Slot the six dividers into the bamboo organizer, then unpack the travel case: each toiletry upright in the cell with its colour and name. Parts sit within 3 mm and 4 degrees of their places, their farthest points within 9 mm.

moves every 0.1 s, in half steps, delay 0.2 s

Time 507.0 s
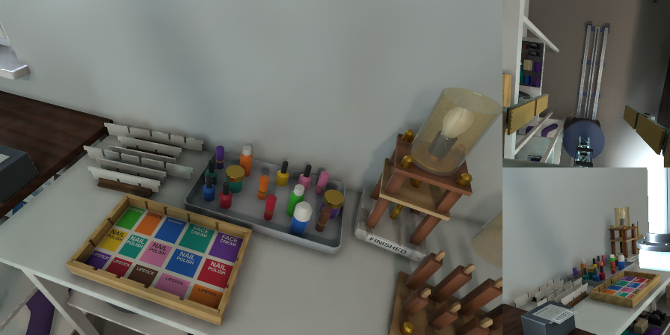C541 R458579204500600500470500405176e402391215

hold
B501500503
B504500510
B507500520
B511500530
B515500539
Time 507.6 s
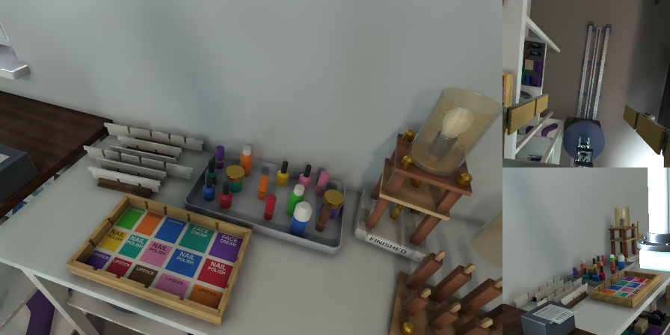C541 R461579208500600500473500404176e404391218

B519499548
B521498555
B524497562
B527496568
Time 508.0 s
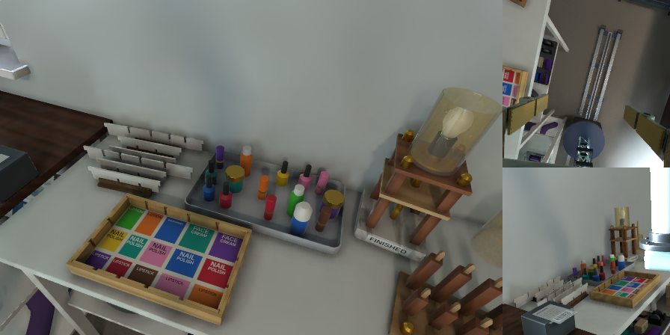C541 R471579230500600500487500401176e413391232

B529494573
B530492576
B530490579
B530488580
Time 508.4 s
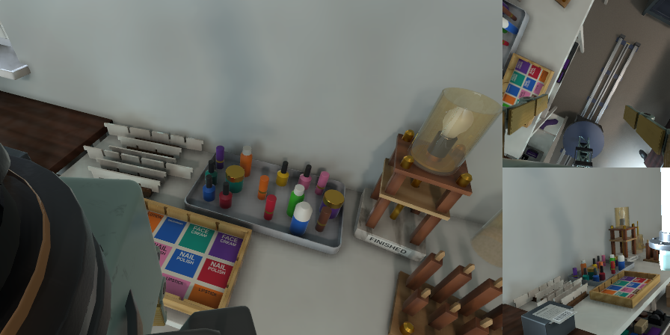C541 R480579264500600499509499400176e424391253

B529486579
B528485578
B526484575
B523483571
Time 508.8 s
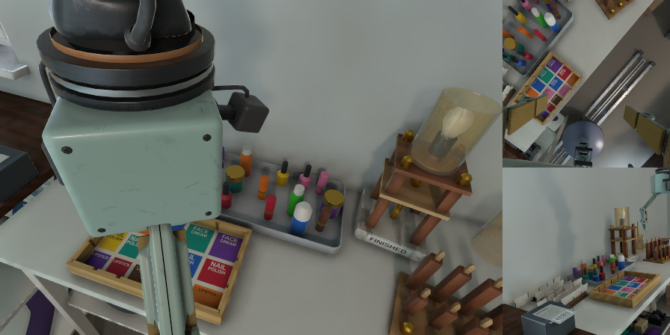C541 R481579299500600499533499405176e429392276

B520484566
B517485560
B514486553
B511488544
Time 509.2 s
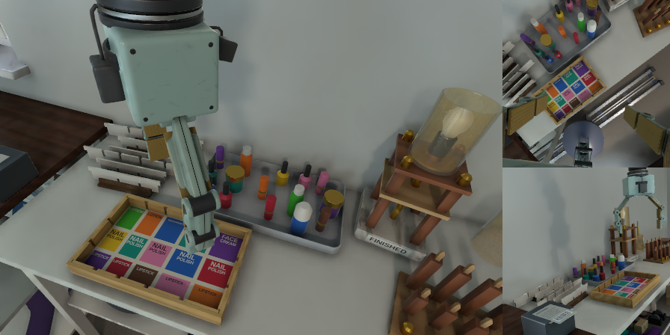C541 R474579326500600499551499414176e428392292

B508490535
B506493525
B504495516
hold
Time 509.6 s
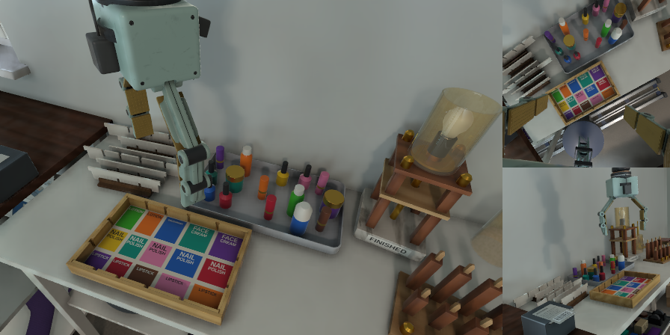C541 R468579339500600499560499420176e425391300

hold
hold
hold
hold
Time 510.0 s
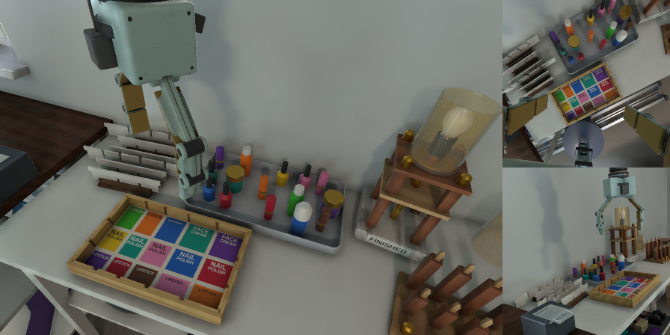C541 R467579340500600500561500421176e425391300

hold
hold
R500506500e500506500
R500520500e500520500
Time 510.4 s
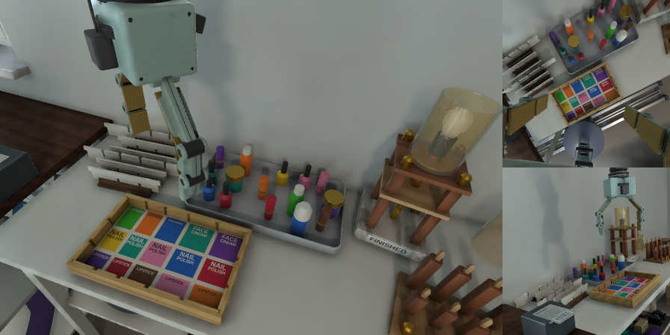C541 R467579340500600500561500421176e426391300

R500534500e500534500
R500544500e501542502
R500550500e505548504
R500550500e505546504
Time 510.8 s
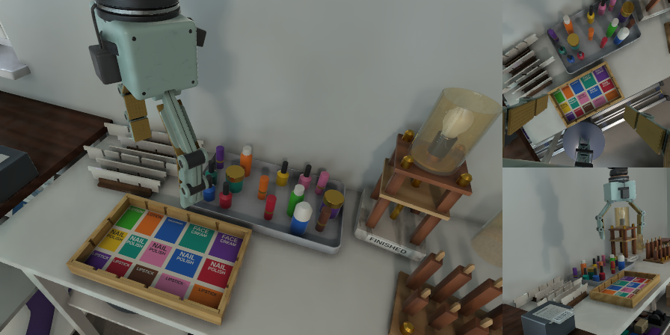C541 R467586340500600500561500421176e426398301

R500544500e501542502
R500538500e499540498
R500538500e499540498
R500540500e500540500
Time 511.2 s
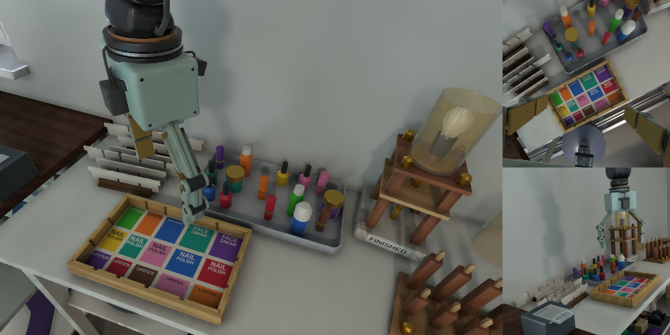C541 R467596340500600500561500421176e427408301

R500540500e500540500
R500538500e499538498
R500538500e499538498
R500540500e500540500
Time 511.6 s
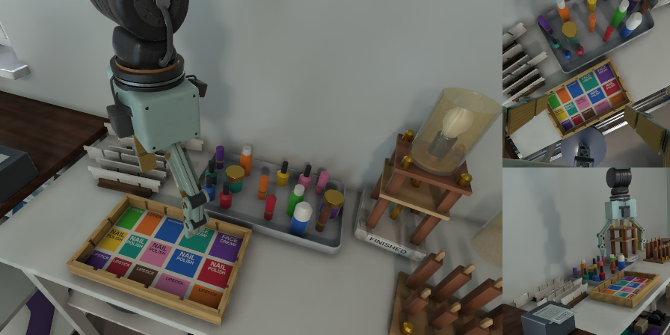C541 R467605340500600500561500421176e427417301

R500540500e500540500
R500536500e496536498
R500526500e493532493
R500512500e494518494
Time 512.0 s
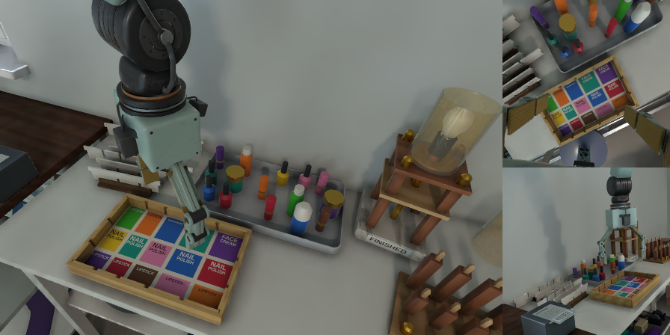C541 R467613340500600500561500421176e426425301

hold
hold
R500504500
hold
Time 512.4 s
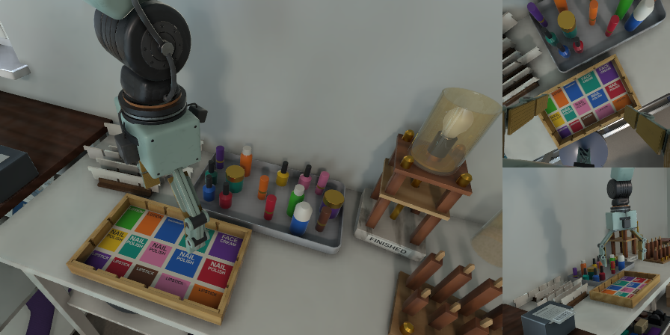C541 R467615340500600500561500421176e425427300

hold
R493500514500504500500
R484500534501508502500
R473502558504514502500
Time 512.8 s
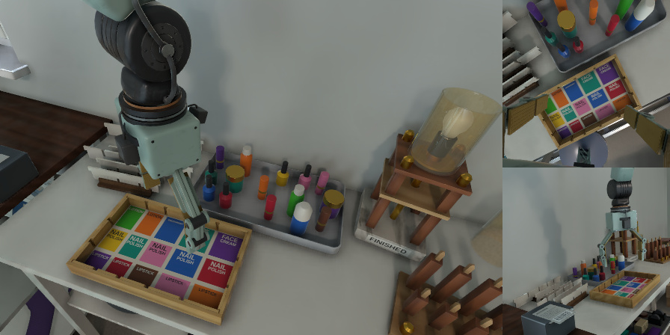C541 R467615341500600500560500420176e425427301

R464504581505520504500
R458504594507524503500
R457504595507524503460
R457504595509524503460
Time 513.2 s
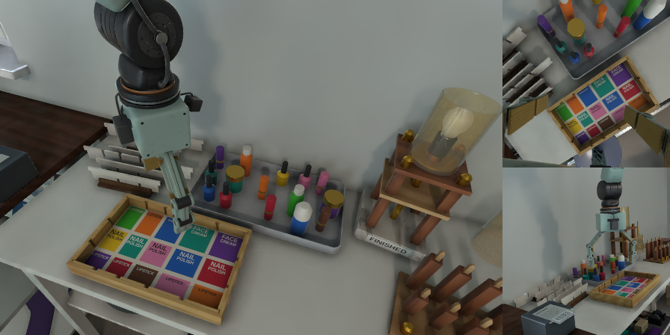C541 R459616357498600502548503412176e421430309

R457506595510524505460
R458506594510524505460
R458504594511524502460
R458506597511524502460
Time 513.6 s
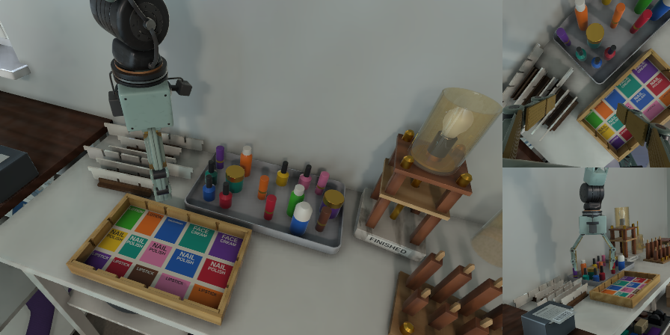C541 R450617378497600507531507405134e415434319

R455506596511524502460
R457506595511524502460
R457504595510524501460
R458508594510524501460
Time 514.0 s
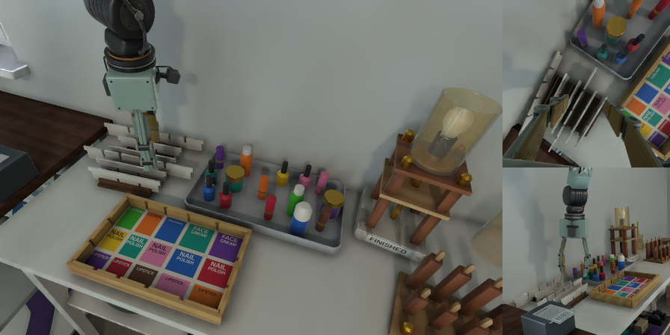C541 R442618396498599512515512402084e409437326

R458510597512524500460
R459510595512524500467
R458512594512522500500
R467516578510518501500
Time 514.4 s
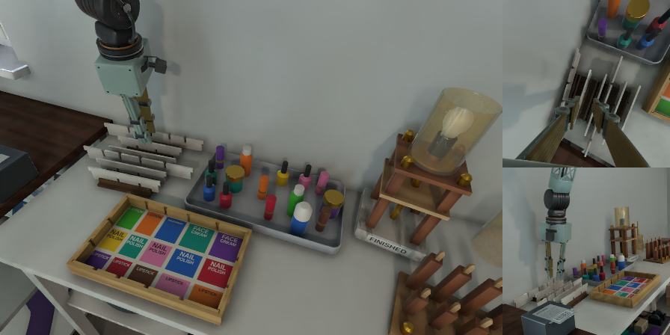C541 R432620419502598517494517402019e400444338

R477516556509514499500
R489514531507508500500
R494508513
R501504502
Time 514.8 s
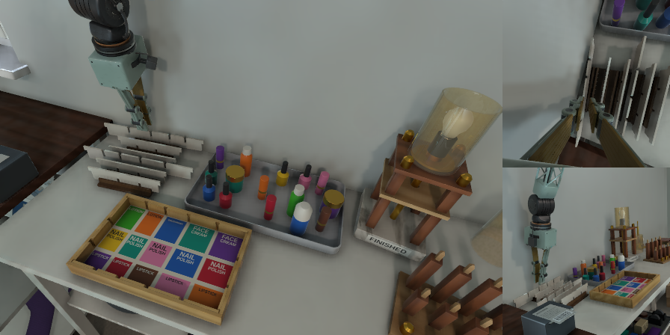C541 R426623432504598521483521404015e395449345

hold
hold
hold
R502518506
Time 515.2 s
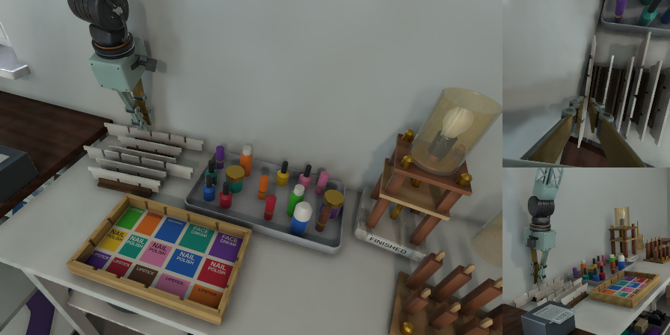C541 R426624432504597522483522404015e396449345

R504534509
R504544509
R503536508
R500528507
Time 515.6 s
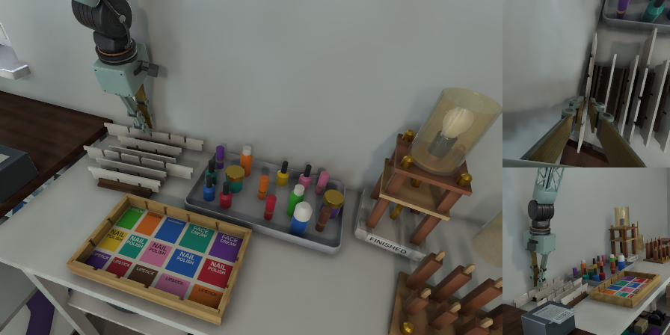C541 R427630434504598522483522404015e397454349

R499518503500500500485
R500504496
R500502493
R500500496
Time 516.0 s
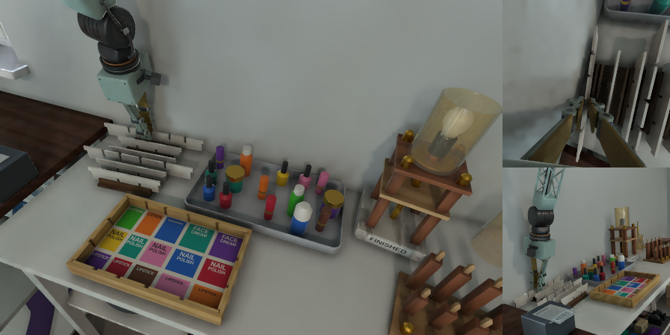C541 R427634434504598522483522404004e398457351

R499500498
hold
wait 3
R500478493500498500500
R501454483500494500500
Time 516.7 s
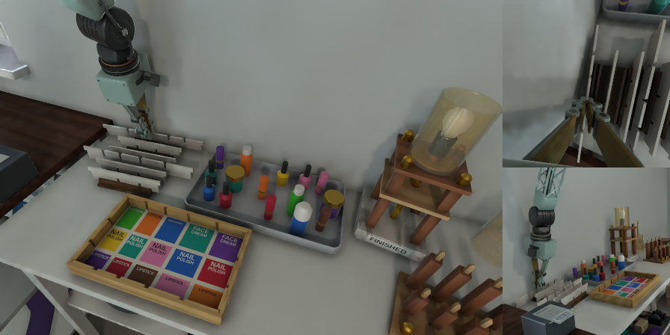C541 R426634434504598522483522404004e398456350

R503432465500484500500
R509430451497474499500
R512438445494468502500
R515456445494464502500
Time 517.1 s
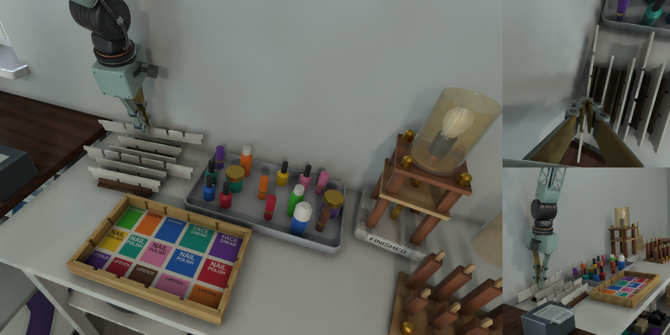C541 R427626430503597523489523403004e397449344

R515474450494462502500
R516478451496464500500
R516482451494464502500
R516488451496462500500
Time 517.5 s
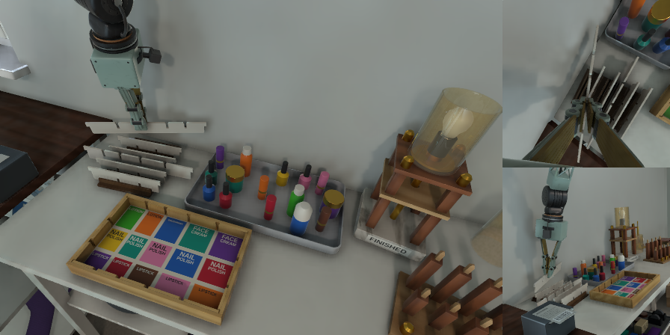C541 R430614417497598521518521404004e401438333

R517492453494462499500
R517492453494464499500
R517494453494464499500
R516496454496464498500
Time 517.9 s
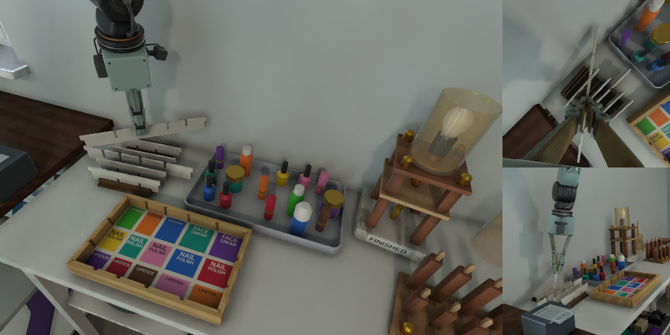C541 R433612406492598517545518413004e405436327

R516498454496464498500
R516500454496464498500
R515502457496464498500
R517502456496464498500
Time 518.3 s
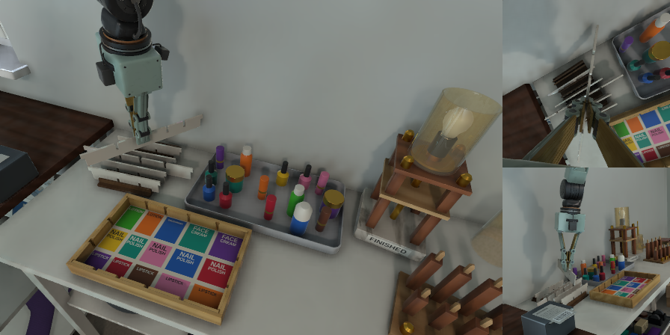C541 R437611396489599512568516428004e408434323

R517502456496464498500
R517502456496464498500
R517502456496464498500
R517504456498464497500
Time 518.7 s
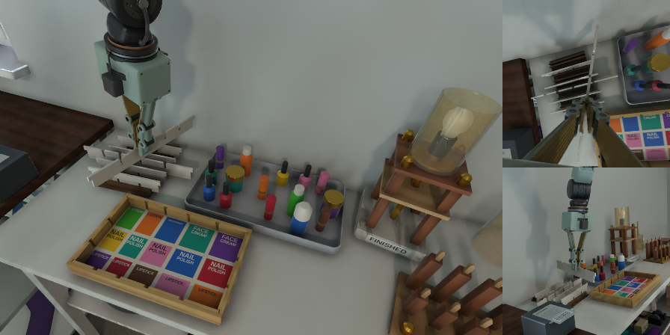C541 R441611386488599508585514450004e412433320

R516506459498464497500
R515504457497464495500
R517506456497464495500
R517506456498464497500
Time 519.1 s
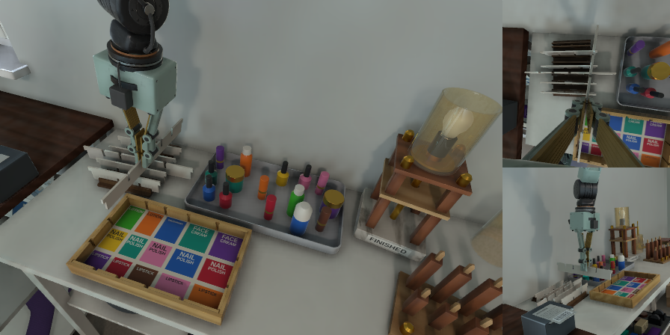C541 R444612377488599504596512475004e414432317

R518506458498462497500
R517506456498462497500
R517506456498464497500
R515508457498464497500
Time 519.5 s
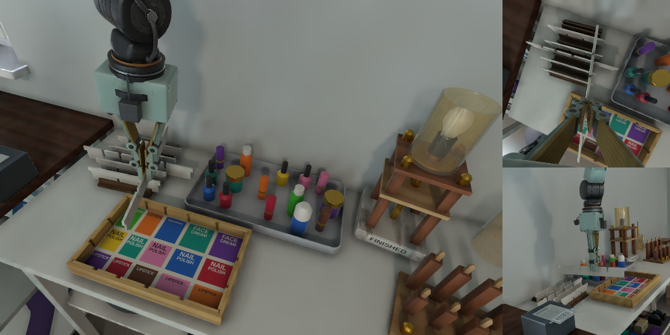C541 R448613367490600501599510504004e416431314

R516506459500464496500
R518506458500464496500
R517506456500464496500
R516506459500464496500
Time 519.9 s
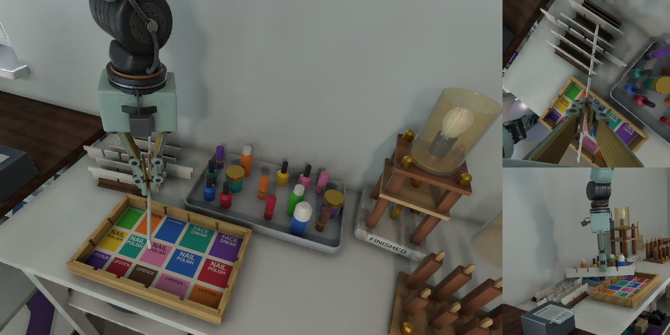C541 R452615358493600499595507531004e419430311

R515506457498464497500
R517506456499464498500
R518508458501464497500
R518508458501464497500
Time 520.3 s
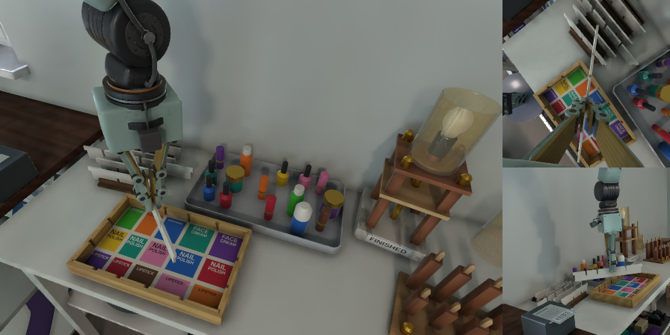C541 R455617348496600498582505556004e421429307

R516508459501464497500
R515508457501464497500
R517508456501464497500
R517510456501464497500
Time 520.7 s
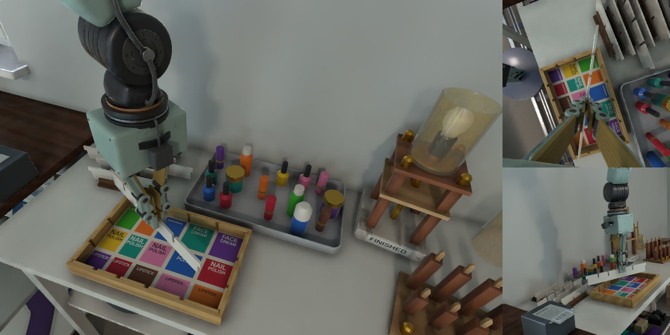C541 R459618339498600498563503577004e424428302

R517510456501464497500
R516512459501466497500
R513514468501472497500
R509514477499480498500
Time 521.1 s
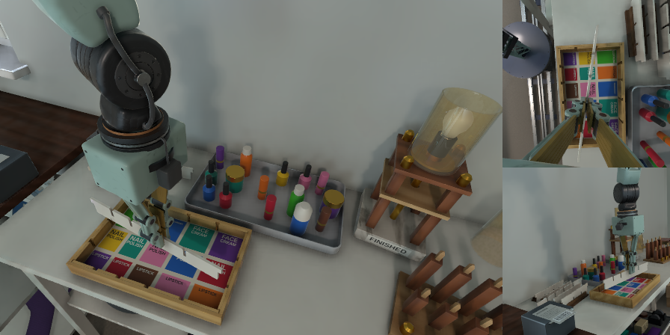C541 R463620329500600500539500592004e429428297

R504512488
R501508494500498500500
R500504500500500500500
hold
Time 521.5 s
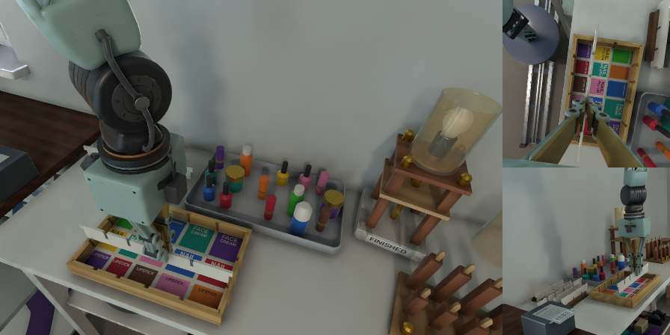C541 R464623325500600500528500596004e431429297

hold
hold
R500508500
R500518500
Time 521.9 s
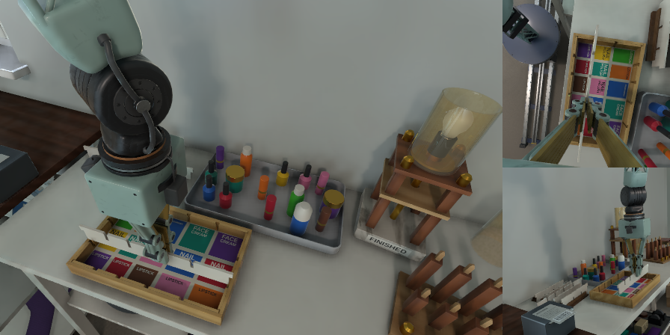C541 R464624325500600500528500596004e431429297

R500524500
R500524500
R500526500
R500528500
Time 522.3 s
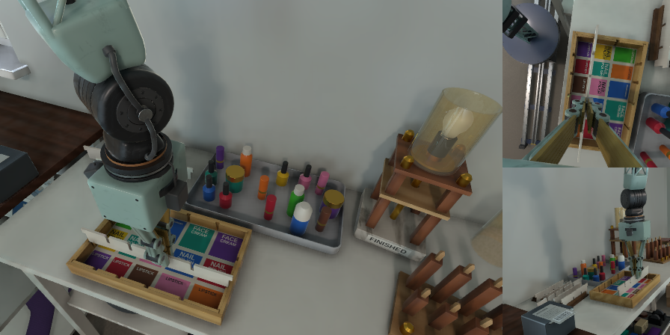C541 R464627325500600500528500596004e433431299

R500524500
R500516500
R500512500
R500510500
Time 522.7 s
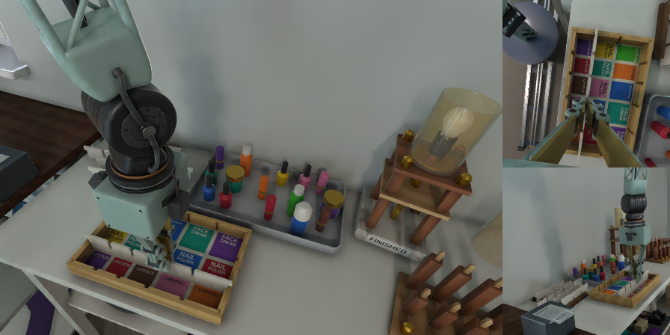C541 R464632325500600500528500596004e437436301

R500508500
hold
hold
R500504500500500500511
R500500500
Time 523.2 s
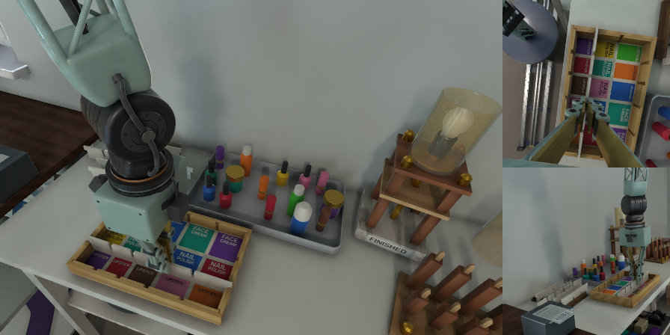C541 R464633325500600500528500596004e437436302

hold
hold
hold
R500498500
hold
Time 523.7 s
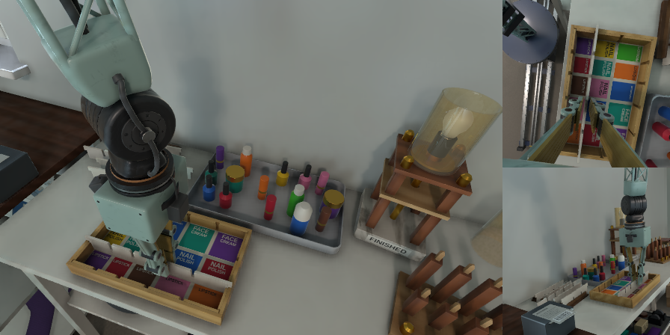C541 R464633325500600500528500596017e437436302

hold
hold
R500480500
R499456503
R493432514
